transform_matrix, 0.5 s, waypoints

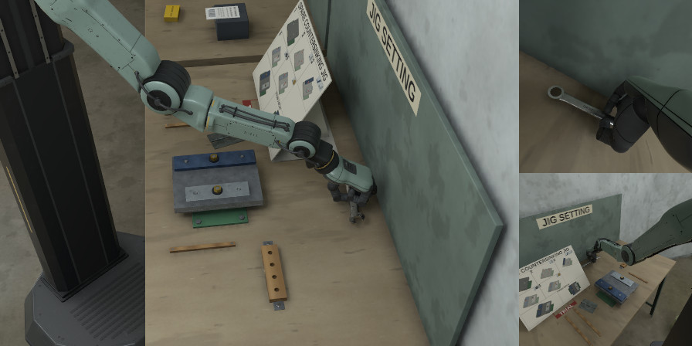R 659 420 13, 3 3 -100, 75 66 4, 3, tips 23 41 129, 25 71 130, 8 54 76, -14 52 68. Base. Camera 1279 -557 1223, -50 51 -70, 72 70 0
matrix: -0.657 0.753 0.032 0.659 0.754 0.656 0.030 0.420 0.002 0.044 -0.999 0.013; gripper: 0.003; thumb: 0.023 0.041 0.129; index: 0.025 0.071 0.130; middle: 0.008 0.054 0.076; ring: -0.014 0.052 0.068
base: 0.000 0.000 0.000

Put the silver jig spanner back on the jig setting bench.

matrix: -0.617 0.785 0.046 0.659 0.787 0.617 0.029 0.421 -0.005 0.054 -0.999 0.009; gripper: 0.001; thumb: 0.024 0.052 0.123; index: 0.026 0.063 0.126
